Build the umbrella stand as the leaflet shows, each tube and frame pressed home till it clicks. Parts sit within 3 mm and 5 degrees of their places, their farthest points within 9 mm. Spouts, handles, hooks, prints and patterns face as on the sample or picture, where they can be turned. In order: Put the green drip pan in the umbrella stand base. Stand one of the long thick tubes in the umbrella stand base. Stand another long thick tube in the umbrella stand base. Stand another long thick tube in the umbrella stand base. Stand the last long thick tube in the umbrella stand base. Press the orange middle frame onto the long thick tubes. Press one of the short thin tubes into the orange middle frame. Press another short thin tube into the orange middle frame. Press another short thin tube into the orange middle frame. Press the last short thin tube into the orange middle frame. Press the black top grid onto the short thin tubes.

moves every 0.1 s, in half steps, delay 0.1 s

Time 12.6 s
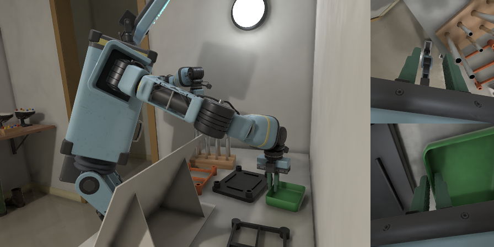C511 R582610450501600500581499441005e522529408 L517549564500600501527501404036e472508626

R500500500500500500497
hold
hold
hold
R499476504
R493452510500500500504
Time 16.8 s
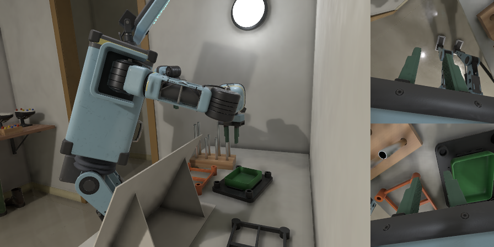C511 R553574504501600500578499437036e532522428 L485544593500600500527500404036e431502645

R506426581499500502500 L486498513
R506426581 L496500505
R507430579
R506438573
R504460559
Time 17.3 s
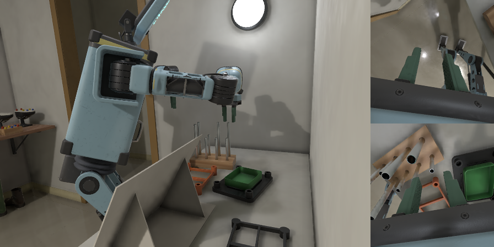C511 R555554526500600500578500437036e535511451 L482544595500600501527501404036e425501646

R502484542
R502498521
hold
hold
R500500500
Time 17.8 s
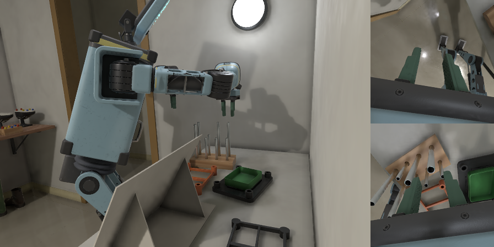C511 R555550534500600500578500437036e534507461 L482544595500600501527501404036e425501646

R500504500
R499520502
R501540502
R501554502
R499560502
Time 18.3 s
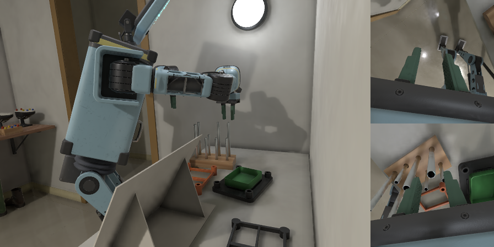C511 R556556534500600500578500437036e534509461 L482544595500600501527501404036e425501646

R499552502
R498540499
R500520500
hold
hold
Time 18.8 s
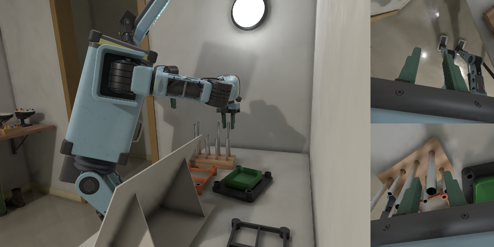C511 R556567534500600500578500437036e533515461 L482544595500600501527501404036e425501646

R500500500500500500464
hold
hold
hold
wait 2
R500476500
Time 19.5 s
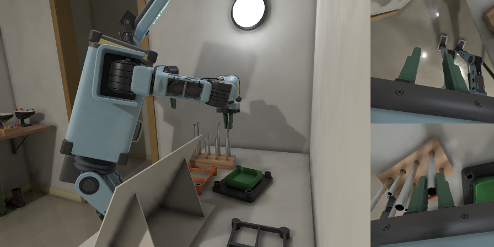C511 R556567534500600500578500437015e532515461 L482544595500600501527501404036e425501646

R500454500
R502440494
R505442483
R514456458
R523472434
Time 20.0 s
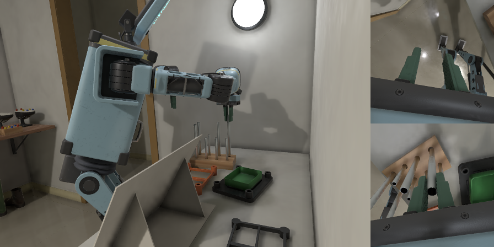C511 R556555533500600500578500437014e534510460 L482544595500600501527501404036e425501646

R525484413
R524488403
R513492398
R502494399
R492496398
